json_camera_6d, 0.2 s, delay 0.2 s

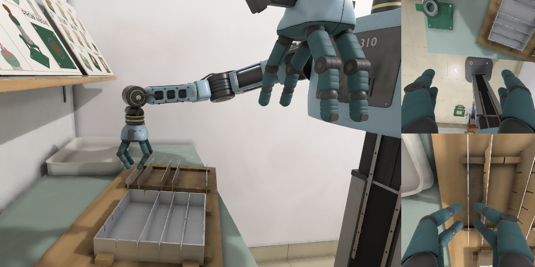R -216 99 806, -5 97 22, 100 5 -2, 20, tips 19 -18 131, 19 18 131, -19 18 131, -19 -18 131. L 131 -40 312, -5 97 22, -25 -23 94, 112, tips 19 66 131, 19 -66 131, -19 -66 131, -19 66 131. Base. Camera 354, 5 -97 -22
{"right": {"position": [-0.216, 0.099, 0.806], "rotation": [0.031, -0.223, 0.974, 0.998, 0.054, -0.019], "gripper": 0.020, "thumb": [0.019, -0.018, 0.131], "index": [0.019, 0.018, 0.131], "middle": [-0.019, 0.018, 0.131], "ring": [-0.019, -0.018, 0.131]}, "left": {"position": [0.131, -0.040, 0.312], "rotation": [-0.966, 0.013, -0.258, -0.254, -0.228, 0.940], "gripper": 0.112, "thumb": [0.019, 0.066, 0.131], "index": [0.019, -0.066, 0.131], "middle": [-0.019, -0.066, 0.131], "ring": [-0.019, 0.066, 0.131]}, "base": [0.000, 0.000, 0.000]}

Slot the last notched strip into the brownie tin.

{"right": {"position": [-0.216, 0.106, 0.807], "rotation": [0.031, -0.224, 0.974, 0.998, 0.056, -0.019], "gripper": 0.012, "thumb": [0.019, -0.014, 0.131], "index": [0.019, 0.014, 0.131], "middle": [-0.019, 0.013, 0.131], "ring": [-0.019, -0.014, 0.131]}, "left": {"position": [0.132, -0.040, 0.312], "rotation": [-0.966, 0.013, -0.258, -0.254, -0.229, 0.940], "gripper": 0.112, "thumb": [0.019, 0.066, 0.131], "index": [0.019, -0.066, 0.131], "middle": [-0.019, -0.066, 0.131], "ring": [-0.019, 0.066, 0.131]}, "base": [0.000, 0.000, 0.000]}
